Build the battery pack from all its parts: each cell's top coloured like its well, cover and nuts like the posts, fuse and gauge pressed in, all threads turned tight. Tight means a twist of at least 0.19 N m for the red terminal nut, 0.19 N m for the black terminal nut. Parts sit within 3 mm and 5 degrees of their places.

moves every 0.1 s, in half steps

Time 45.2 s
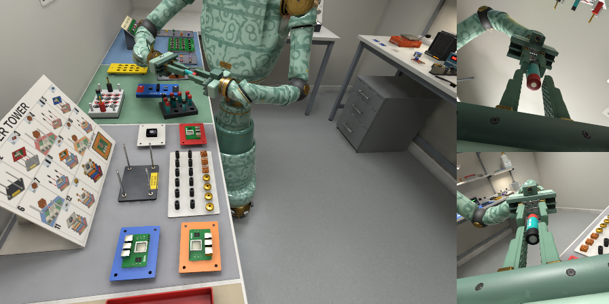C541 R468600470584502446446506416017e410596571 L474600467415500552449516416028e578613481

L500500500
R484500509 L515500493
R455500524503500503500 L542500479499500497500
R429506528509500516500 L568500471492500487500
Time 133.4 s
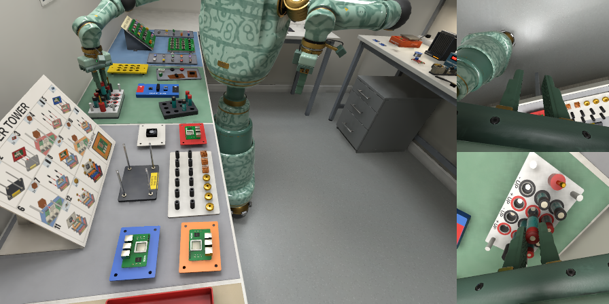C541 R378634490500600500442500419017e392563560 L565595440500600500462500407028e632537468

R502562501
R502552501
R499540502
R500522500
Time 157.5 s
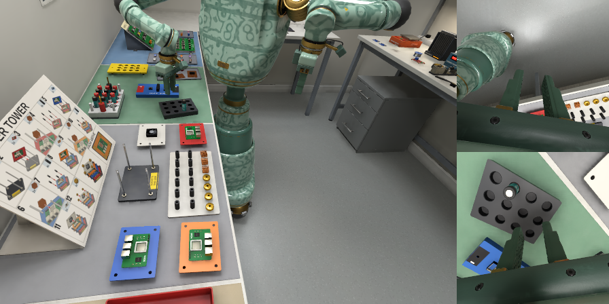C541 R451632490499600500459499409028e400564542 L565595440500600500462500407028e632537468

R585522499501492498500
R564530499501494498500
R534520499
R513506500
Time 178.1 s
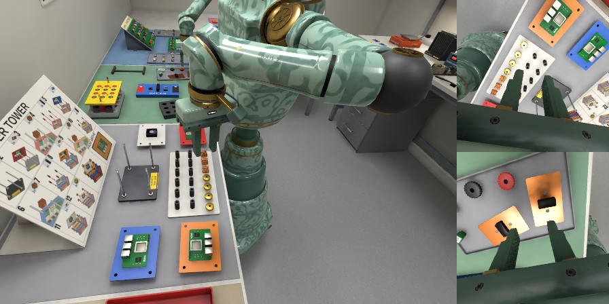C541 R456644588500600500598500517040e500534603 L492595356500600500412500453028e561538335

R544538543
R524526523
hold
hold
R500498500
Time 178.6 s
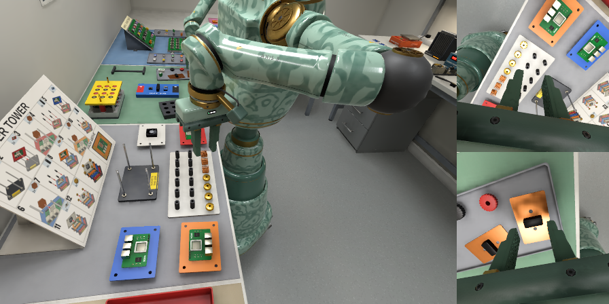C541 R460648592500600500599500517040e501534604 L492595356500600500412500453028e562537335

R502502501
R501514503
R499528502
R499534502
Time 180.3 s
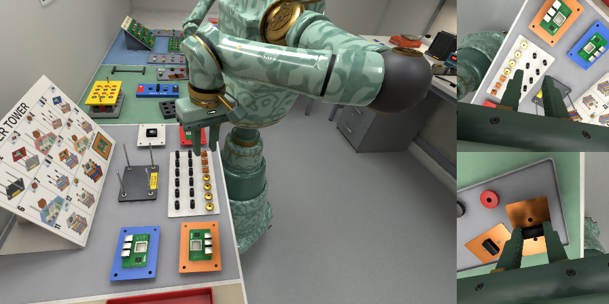C541 R458648589499600500598500518029e499535604 L492595356500600500412500453028e561537335

R442470424500476500500
R434482417500464500500
R435486415498458499500
R435488415498458499500
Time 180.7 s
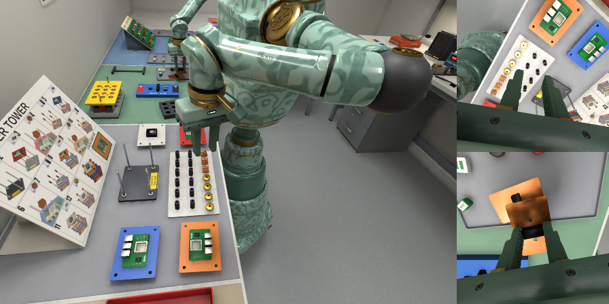C541 R445643573500600500592500540029e489539603 L492595356500600500412500453028e561537335

R437488416500458500500
R437488416500458500500
R435486415499458502500
R435486415499458502500
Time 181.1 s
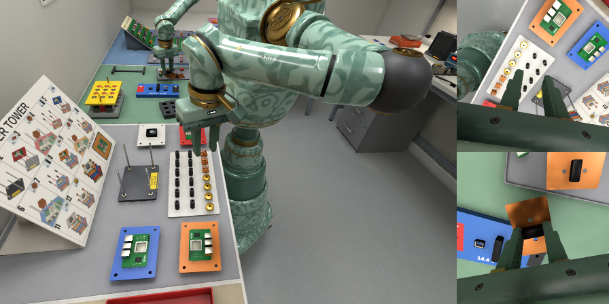C541 R431641555500600500575500566029e474547598 L492595356500600500412500453028e561537335

R435486415500458500500e423532460
R437486416500458500500
R435486415499456502500
R437488416499458502500
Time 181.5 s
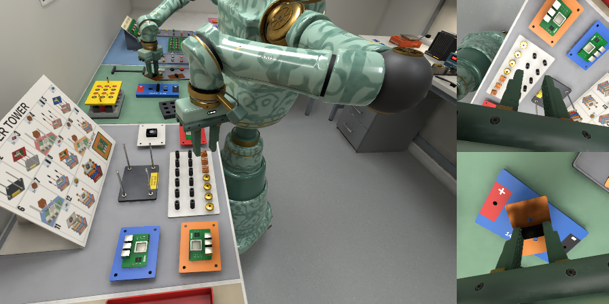C541 R418638537500600500551500586029e458553589 L492595356500600500412500453028e561537335

R437488416500458500500
R437486416500458500500
R435486415499458502500
R437486416497458501500e438500423
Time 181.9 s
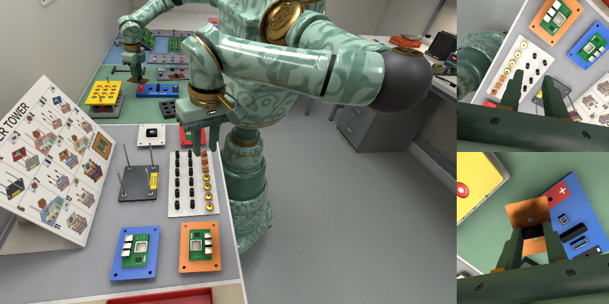C541 R404636519500600500522500598029e444557574 L492595356500600500412500453028e561537335

R437486416497458501500
R437486416499458502500
R437486416500462500500
R437486416500470500500
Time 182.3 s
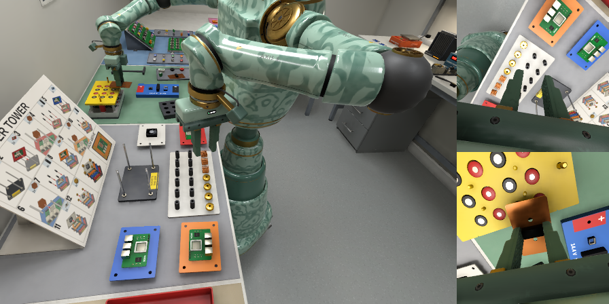C541 R390633501500600500492500600029e433556556 L492595356500600500412500453028e561537335

R441492422499480502500
R449504433
R463508455
R483506481
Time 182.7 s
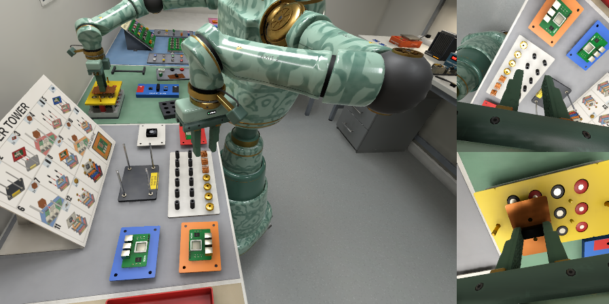C541 R380633487500600500483500599029e428558537 L492595356500600500412500453028e561537335

hold
hold
hold
hold
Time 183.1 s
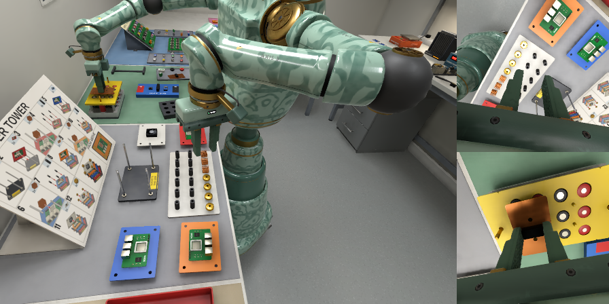C541 R379633487500600500483500599029e428558537 L492595356500600500412500453028e562537335

R500510500
R498518499501502498500
R498518499
R498512499
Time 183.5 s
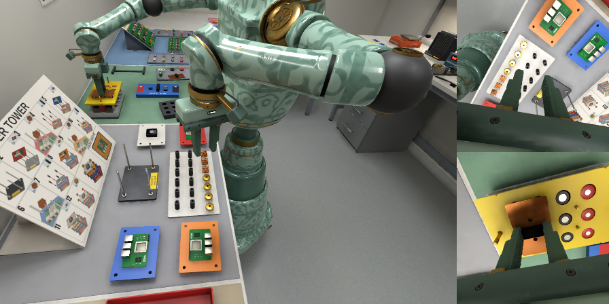C541 R379636486501600500484500599029e428560535 L492595356500600500412500453028e562537335

R500512500
R502512501
R502508501
hold
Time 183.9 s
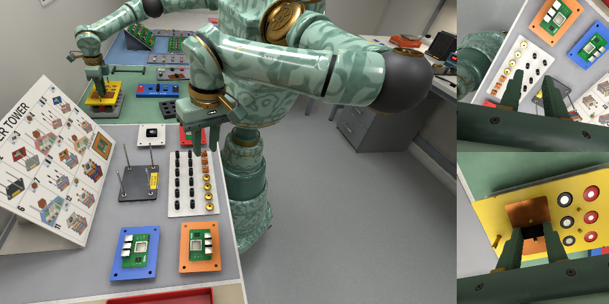C541 R379638486500600500484500599029e428561534 L492595356500600500412500453028e562537335

hold
R502506501500500500512
hold
hold
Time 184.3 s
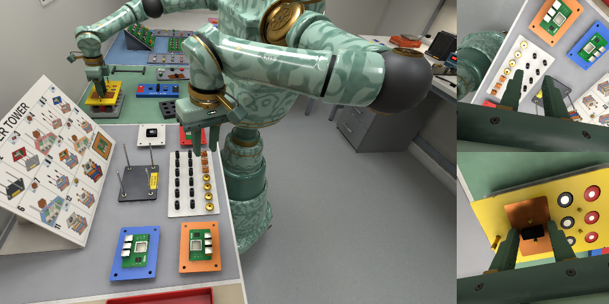C541 R379639486500600500484500599041e428561534 L492595356500600500412500453028e561537335

hold
R502494501
R503466503
R506436513
R524438540500496500500
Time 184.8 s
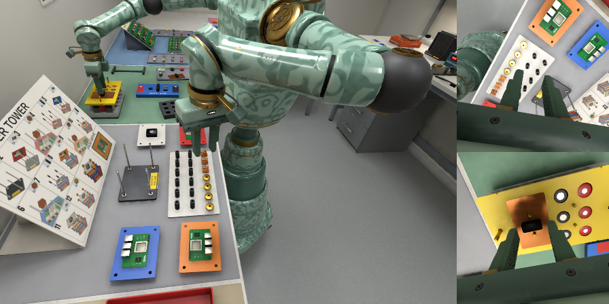C541 R379632487500600500484500599041e428557538 L492595356500600500412500453028e561537335

R545462569500492500500
R558490588501492498500
R560508594501492498500
R562520594501492498500
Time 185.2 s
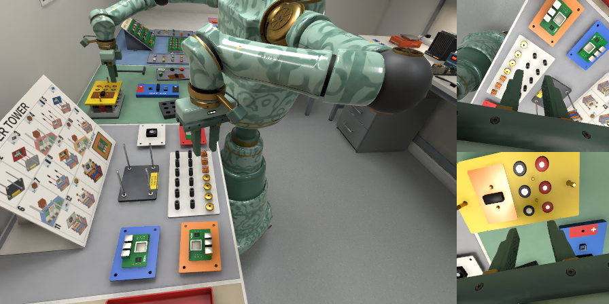C541 R390628503500600500479500598041e433553558 L492595356500600500412500453028e562537335

R562522594500490500500
R562520594500490500500
R562520594501490498500
R562520594501492498500
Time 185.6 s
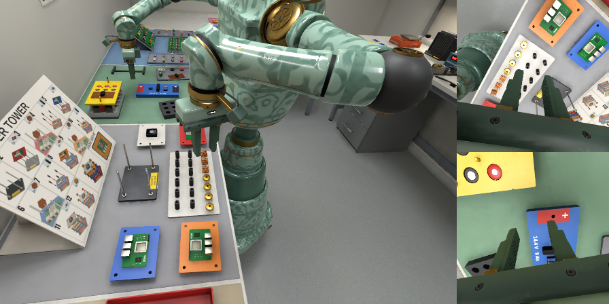C541 R403633523499600500472500596041e445553577 L492595356500600500412500453028e562537335

R562520594501492498500
R560520594500492500500
R560518594500490500500
R562518594500490500500
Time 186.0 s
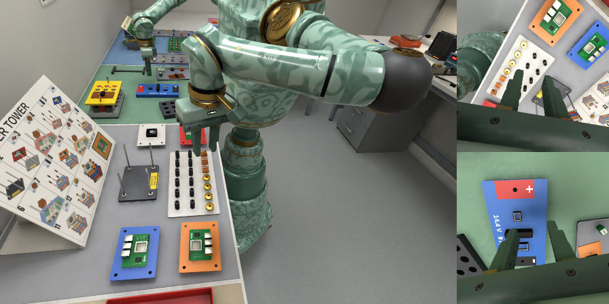C541 R415637543499600500466500594041e460551591 L492595356500600500412500453028e562537335

R561520592501492498500
R561520592501492498500
R561520592500492500500
R560520594500492500500
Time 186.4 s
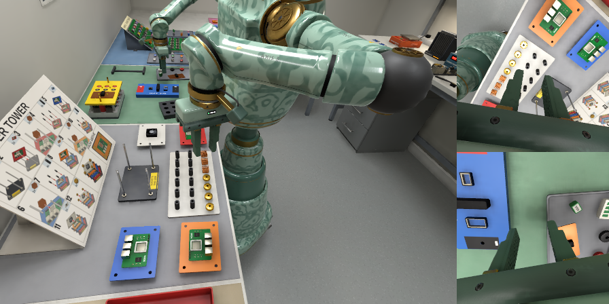C541 R428641563500600500460500592041e477546599 L492595356500600500412500453028e562537335

R559520591500492500500
R551526578500492500500
R542532562500494500500
R523524536
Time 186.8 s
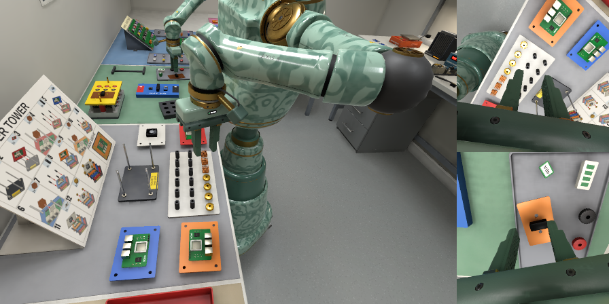C541 R439647579500600500455500589041e487542602 L492595356500600500412500453028e562537335

hold
hold
hold
hold
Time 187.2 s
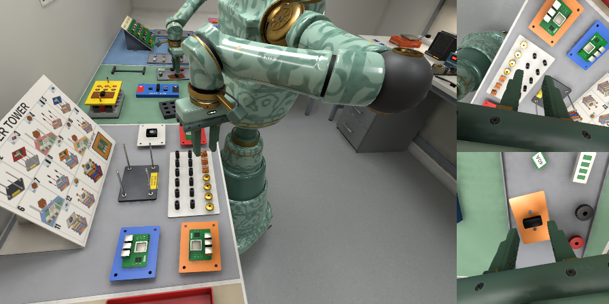C541 R440648581500600500455500589041e487542602 L492595356500600500412500453028e562537335

R500514500500498500500
R498528499
R498536499
R500532500
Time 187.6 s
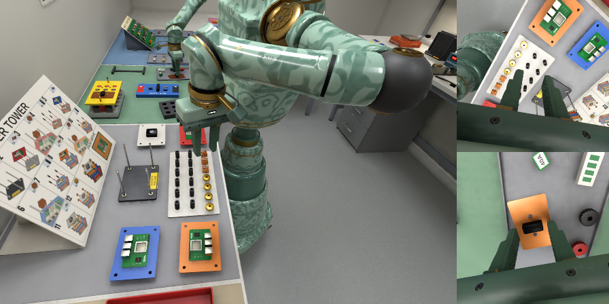C541 R440653580500600500454500589041e483544601 L492595356500600500412500453028e562537335

R502518501
R502506501
hold
hold
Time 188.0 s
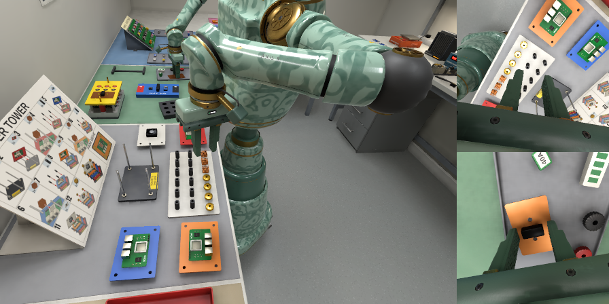C541 R440656581500600500454500589041e482545601 L492595356500600500412500453028e562537335

R500500500500500500478
hold
hold
hold
R499494497
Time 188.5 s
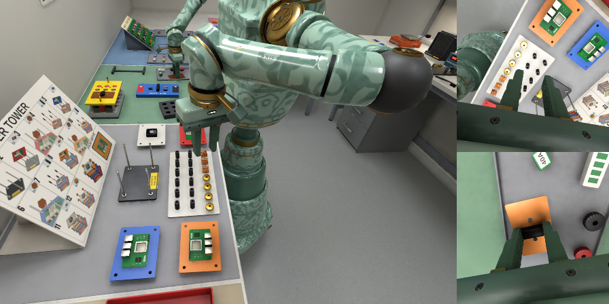C541 R440656581500600500454500589029e482545601 L492595356500600500412500453028e562537335

R493466489
R482440479500502500500e527490507 Le498500499
R463438455500506500500
R444452429500508500500
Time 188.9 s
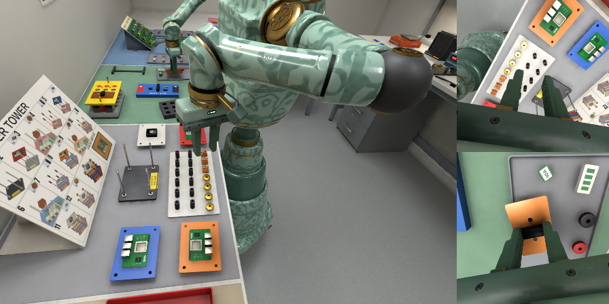C541 R436646576499600500456500590029e484544602 L492595356500600500412500453028e561537335

R434468417500508500500
R429474413500510500500
R429476413500510500500
R431476414500510500500
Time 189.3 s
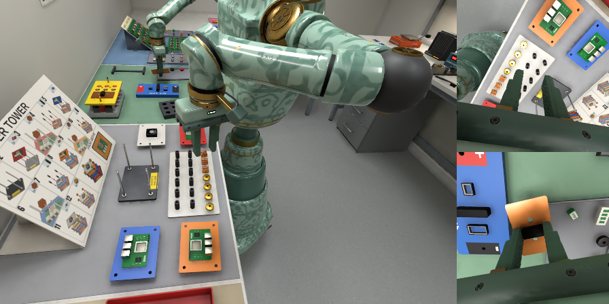C541 R421640558500600500462500592029e470548596 L492595356500600500412500453028e561537335

R431476414500510500500
R429476413500510500500e423510449
R429476413499510502500
R431474414499510502500
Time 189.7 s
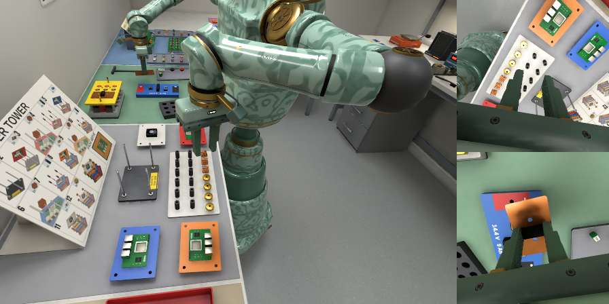C541 R406635540500600500469500595029e454551586 L492595356500600500412500453028e561537335

R433474415499510502500
R431474414500510500500
R431476414500510500500
R431476414499508502500
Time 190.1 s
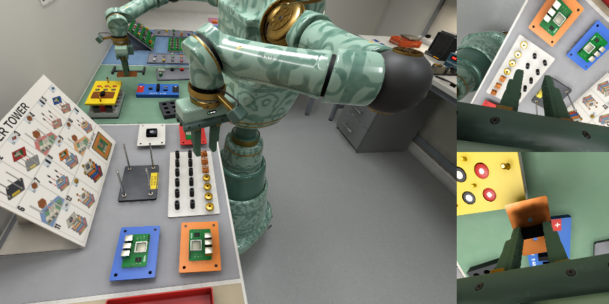C541 R392630521500600500476500597029e440552570 L492595356500600500412500453028e561537335

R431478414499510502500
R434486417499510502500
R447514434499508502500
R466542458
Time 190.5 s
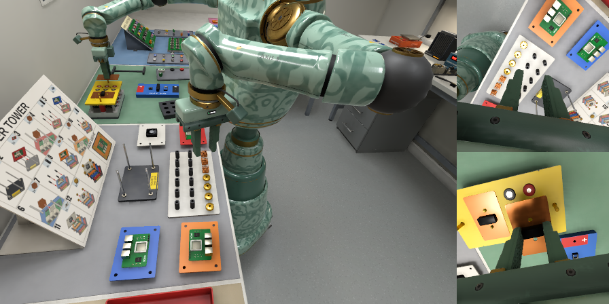C541 R378628504500600500483500599029e430554551 L492595356500600500412500453028e561537335

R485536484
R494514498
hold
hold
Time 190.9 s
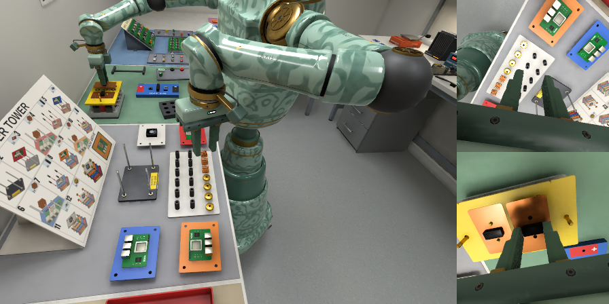C541 R376633502500600500483500599018e430557547 L492595356500600500412500453028e561537335

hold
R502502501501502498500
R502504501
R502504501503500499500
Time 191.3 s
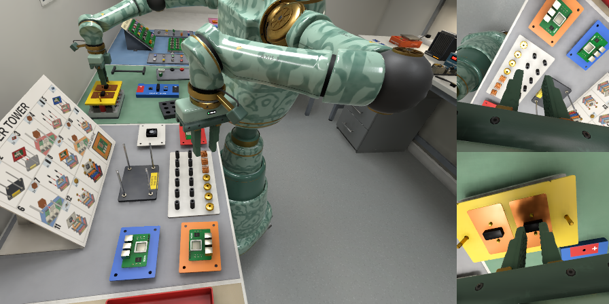C541 R376633502500600500484500599019e429557546 L492595356500600500412500453028e562537335

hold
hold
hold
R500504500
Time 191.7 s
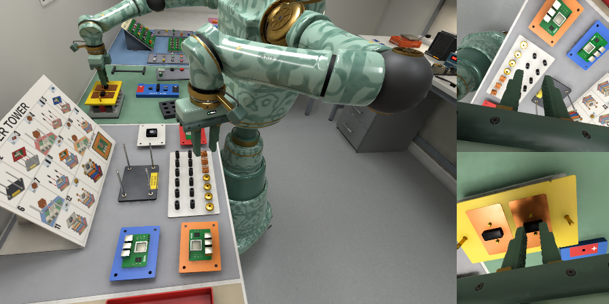C541 R376634502500600501484499599019e429557546 L492595356500600500412500453028e561537335

R500510500
R502514501
R502512501
R500508500
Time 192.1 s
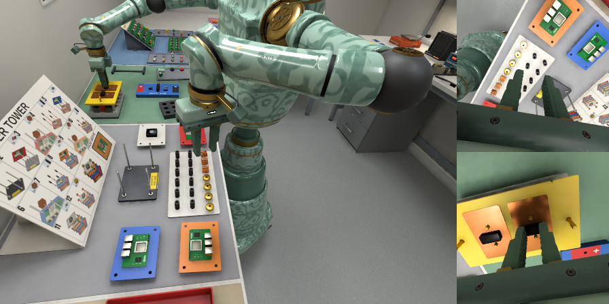C541 R376636502500600501484499599019e429559545 L492595356500600500412500453028e561537335

hold
hold
hold
R503474503500500500506
R512448508500502500500
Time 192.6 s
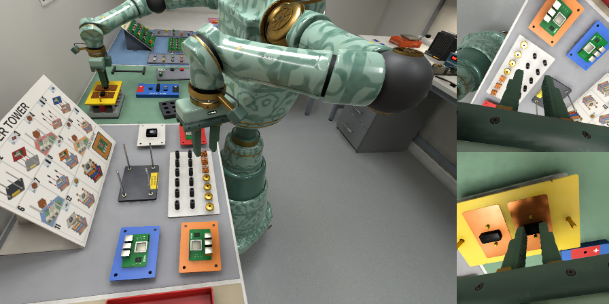C541 R377635502501600501484499599020e429558546 L492595356500600500412500453028e562537335

R532450522500518500500
R555476537500538500500
R564500546500560500500
R568514548500578500500
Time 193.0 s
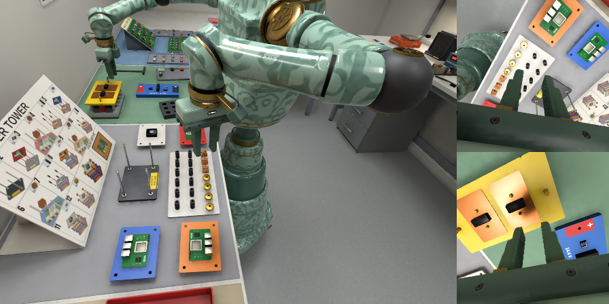C541 R386628509500600501509499600025e434554559 L492595356500600500412500453028e562537335

R568522548501586498500
R569524546501586498500
R569524546500588500500
R569524546500588500500
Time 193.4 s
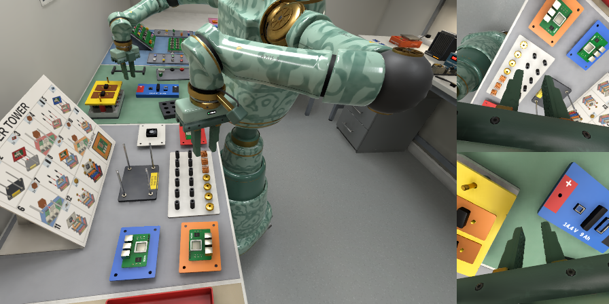C541 R400633518500600500566500575025e443557573 L492595356500600500412500453028e562537335

R568526548500588500500
R566526547500584500500
R567526545500570500500
R567528543501552498500
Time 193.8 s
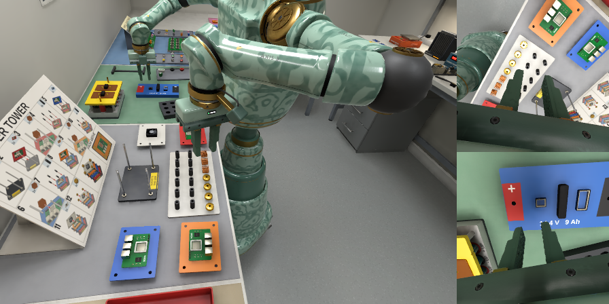C541 R414639528500600500597500526025e454559584 L492595356500600500412500453028e562537335

R560534540501528498500
R549536535
R527524520
R510510508500500500500
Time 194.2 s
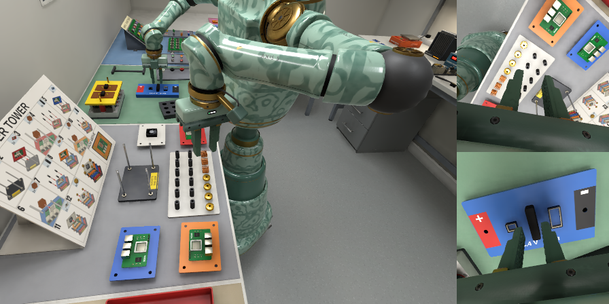C541 R424645535500600500599500514025e460558589 L492595356500600500412500453028e562537335

hold
hold
R501512498
R499526496
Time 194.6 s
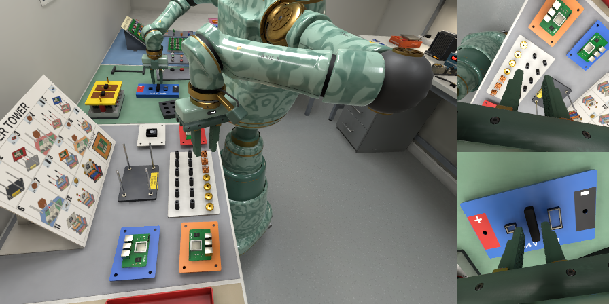C541 R424647535500600500599500514025e460559589 L492595356500600500412500453028e561537335

R499532497
R500530500499500502500
R502518501
hold
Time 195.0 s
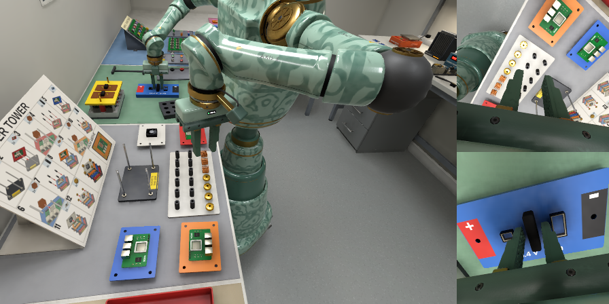C541 R424653534500600500599500514025e459561587 L492595356500600500412500453028e561537335

hold
R500500500
R500500500500500500481
hold
